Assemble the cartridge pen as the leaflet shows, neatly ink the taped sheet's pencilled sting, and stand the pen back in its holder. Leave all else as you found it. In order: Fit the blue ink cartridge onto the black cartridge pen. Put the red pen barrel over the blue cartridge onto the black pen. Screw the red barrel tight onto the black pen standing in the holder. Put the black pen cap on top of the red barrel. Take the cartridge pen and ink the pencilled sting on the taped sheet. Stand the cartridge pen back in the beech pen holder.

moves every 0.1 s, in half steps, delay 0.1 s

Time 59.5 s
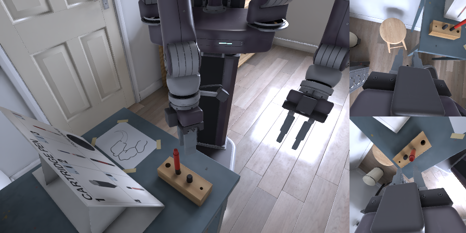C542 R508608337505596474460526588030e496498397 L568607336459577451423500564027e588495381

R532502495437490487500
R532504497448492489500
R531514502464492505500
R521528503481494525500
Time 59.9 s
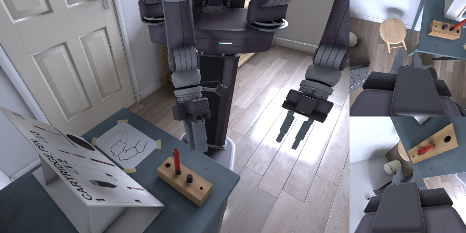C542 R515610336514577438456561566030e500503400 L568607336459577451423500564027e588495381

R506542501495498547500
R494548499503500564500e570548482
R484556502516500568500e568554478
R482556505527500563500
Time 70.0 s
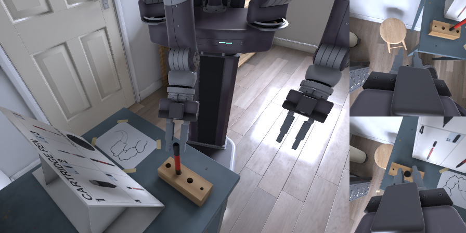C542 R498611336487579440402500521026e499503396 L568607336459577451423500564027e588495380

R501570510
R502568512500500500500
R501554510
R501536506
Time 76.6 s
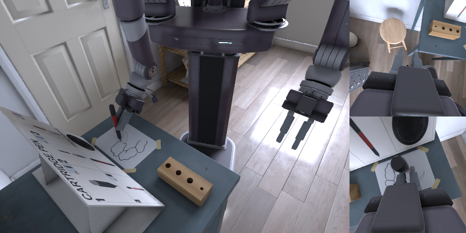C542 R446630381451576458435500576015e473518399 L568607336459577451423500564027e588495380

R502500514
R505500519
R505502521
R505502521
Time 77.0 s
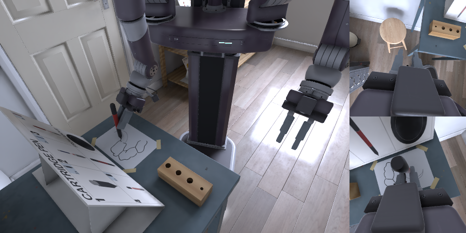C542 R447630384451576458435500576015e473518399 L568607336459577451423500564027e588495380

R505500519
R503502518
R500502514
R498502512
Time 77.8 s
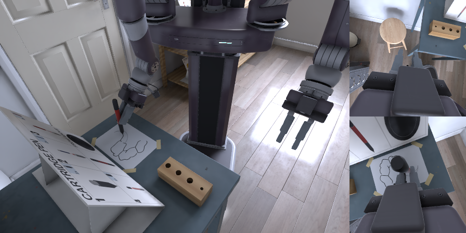C542 R447630389451576458435500576015e472519400 L568607336459577451423500564027e588495380

R492502515500504500500
R492502513
R491502509502504498500
R489502510
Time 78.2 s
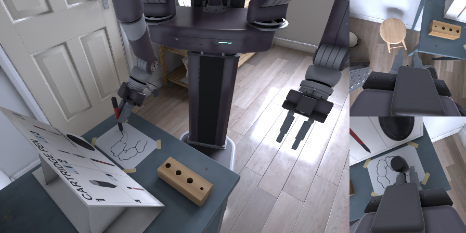C542 R445630392450576459437500578015e470519401 L568607336459577451423500564027e588495380

R485502508502504500500
R481502509502506500500
R481502507500506500500
R481502505500506500500
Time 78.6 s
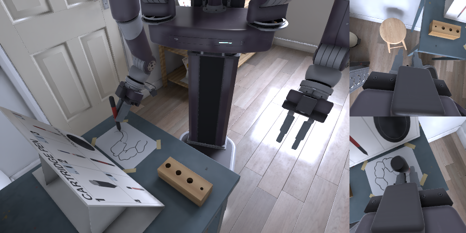C542 R442630393449577461440500580015e467518402 L568607336459577451423500564027e588495380

R484502502
R486502500502504500500
R488502498500504500500
R487502496500504500500
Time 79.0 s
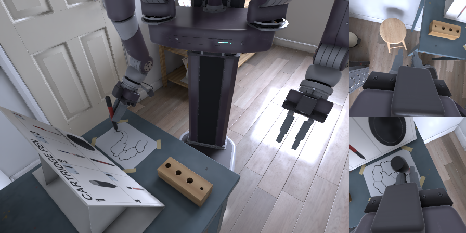C542 R439630393448577463442500581015e465518402 L568607336459577451423500564027e588495380

R487502496
R492502497500502500500
hold
hold
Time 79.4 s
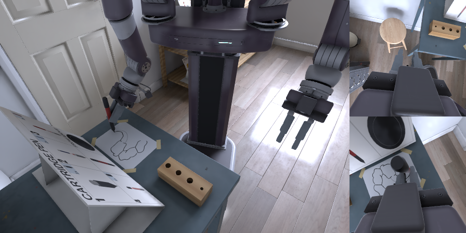C542 R438630392447577464444500583015e464518402 L568607336459577451423500564027e588495380

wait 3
R500500502
R505500505500498500500
R511502508500496500500
R514500512502496500500
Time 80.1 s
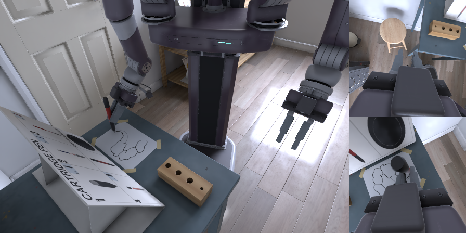C542 R439630392447576463443500582015e465518402 L568607336459577451423500564027e588495380

R516500512502496498500
R516502510500496498500
R513502506500496500500
R513500506500496500500
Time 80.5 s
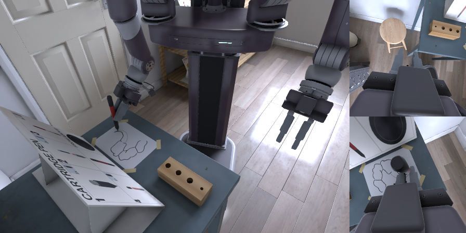C542 R442630394448576461440500580015e468519402 L568607336459577451423500564027e588495380

R515502504500496498500
R514502502500494498500
R516502500502494500500
R518502497502494500500
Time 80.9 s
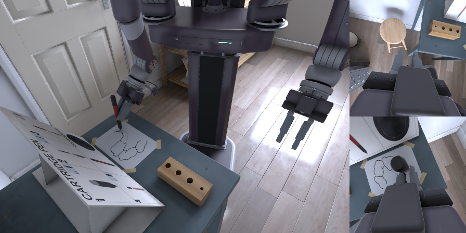C542 R445630394449576460437500578015e470519401 L568607336459577451423500564027e588495380

R517502493
R515500492500496498500
R515502492500494498500
R515502490500494498500
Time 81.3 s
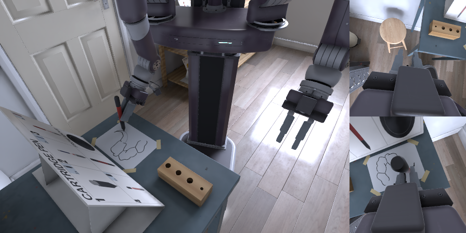C542 R449630392451576458434499575015e474519401 L568607336459577451423500564027e588495380

R513500490500496498500
R510502488500496498500
R508502487
R508500485500496498500
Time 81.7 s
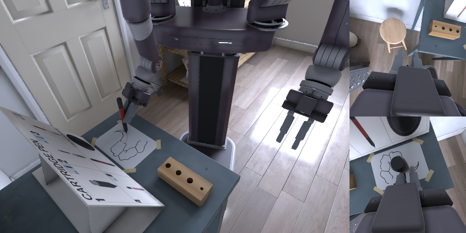C542 R451630390452576457433500574015e476519400 L568607336459577451423500564027e588495380

R506500483500496498500
R503502481500496500500
R504500483
R504500483500498500500
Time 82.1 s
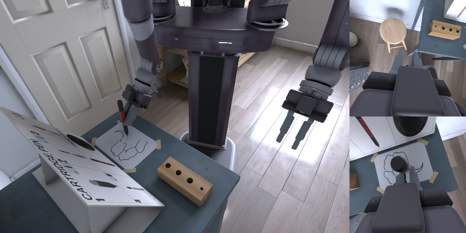C542 R452630386453576456431499572015e478518399 L568607336459577451423500564027e588495380

R501500482500498498500
R499500482
R498500484500498500500
R498500484
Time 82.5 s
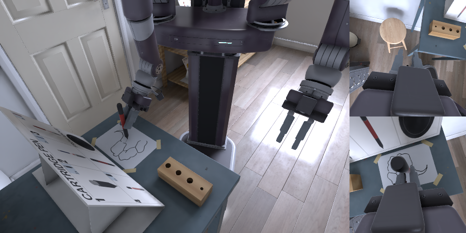C542 R452630382454577455430500571015e478517398 L568607336459577451423500564027e588495380

R496500484
R494500485
R494500489
R497500494
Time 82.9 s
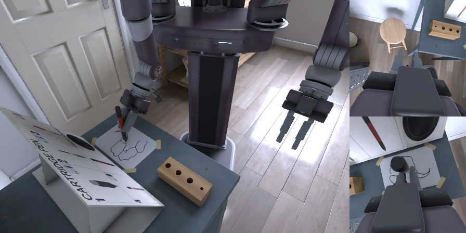C542 R451630378454577455430499571015e477517398 L568607336459577451423500564027e588495380

hold
R500500500
hold
hold
R500492502
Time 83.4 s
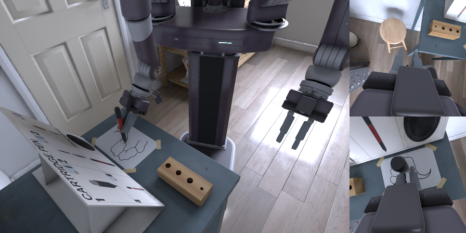C542 R451630378454577455430499571015e477517398 L568607336459577451423500564027e588495380

R502484500
R511476492500496500500
R527474480500490500500
R550474458500482498500
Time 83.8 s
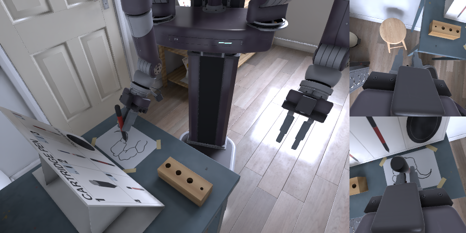C542 R454626376456577454427500569015e480513398 L568607336459577451423500564027e588495380

R570476443502476498500
R583474431500472498500
R588472426500468498500
R590474426502466498500
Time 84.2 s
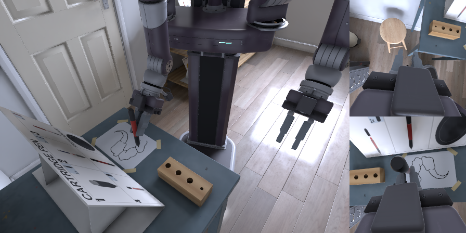C542 R473620360468578446414500551015e490507398 L568607336459577451423500564027e588495380

R591478428502468498500
R591486428500468498500
R589492428500468500500
R576500438500472500500
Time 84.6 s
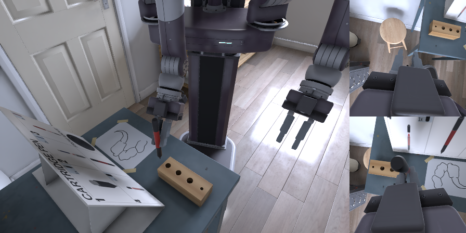C542 R490618346479578441405499532015e498506397 L568607336459577451423500564027e588495380

R558502453500478498500
R538502470500484498500
R516500487
R505498495
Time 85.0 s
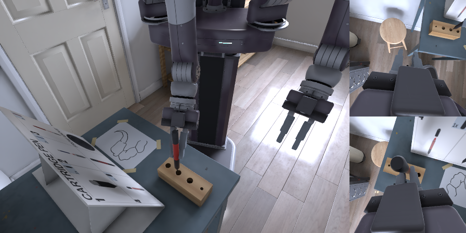C542 R499619339486578440402500522015e501508395 L568607336459577451423500564027e588495381

hold
R498500502500498500500
hold
hold
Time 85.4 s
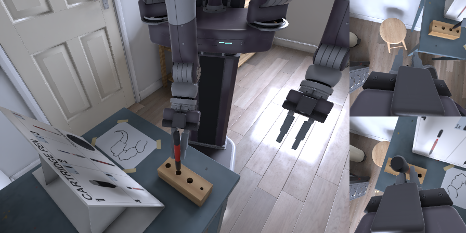C542 R499619338487578439402500521015e501508395 L568607336459577451423500564027e588495380

hold
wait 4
R497506505
R497516505
R498524502
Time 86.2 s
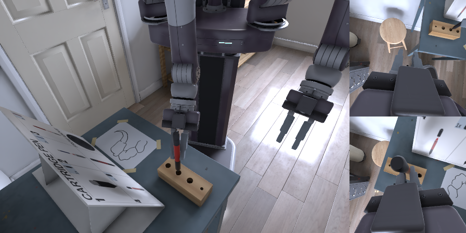C542 R499621339487579440402500521015e501509395 L568607336459577451423500564027e588495380

R498530500
R498530502
R500526502
R499522504
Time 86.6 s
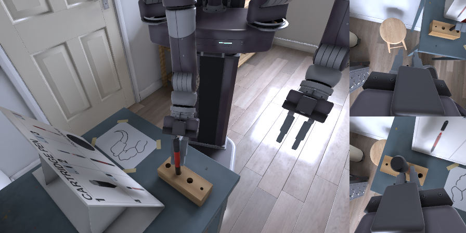C542 R499627339487578439402500521015e501516393 L568607336459577451423500564027e588495380

R498512502500500500515
R498504502
R498500502
hold
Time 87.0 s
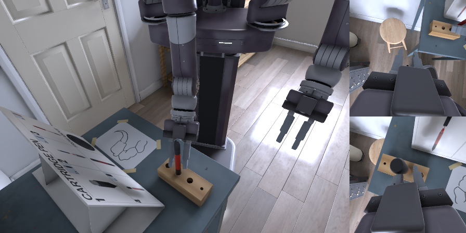C542 R499629339487578439402500521030e501517392 L568607336459577451423500564027e588495380

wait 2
R502496512
R504490526
R508482543
R512474557500500500540
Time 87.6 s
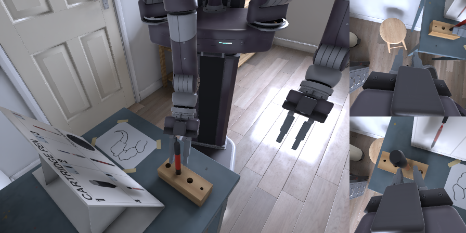C542 R500627345487578439402500521030e503515394 L568607336459577451423500564027e588495380

R514460569502500500540
R514448571506500499540
R512444565506500499517
R510448557506502497500
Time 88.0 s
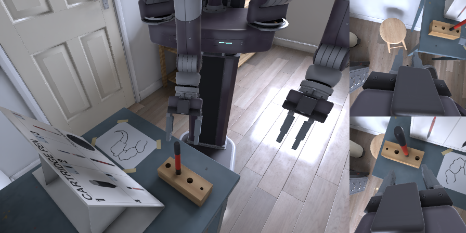C542 R503618357487580441402500521080e506503402 L568607336459577451423500564027e588495380

R508464541
R504476526504500499500
R500488512
hold
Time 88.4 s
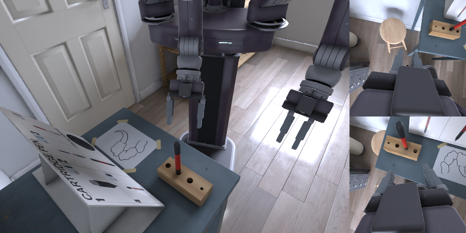C542 R504612363488582444402500521080e506497407 L568607336459577451423500564027e588495380

hold
hold
hold
hold
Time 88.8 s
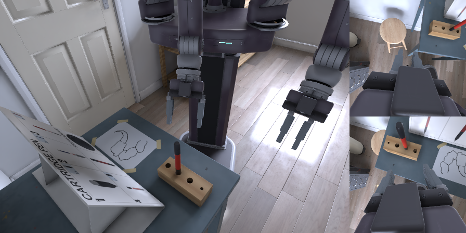C542 R504612363488582444402500521080e506497407 L568607336459577451423500564027e588495380

hold
hold
hold
hold
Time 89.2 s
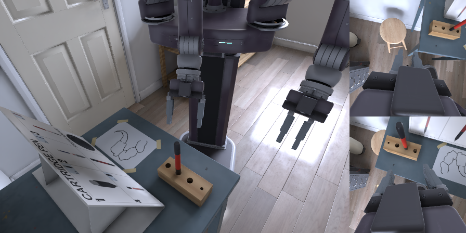C542 R504612363488582444402500521080e506497407 L568607336459577451423500564027e588495380

done
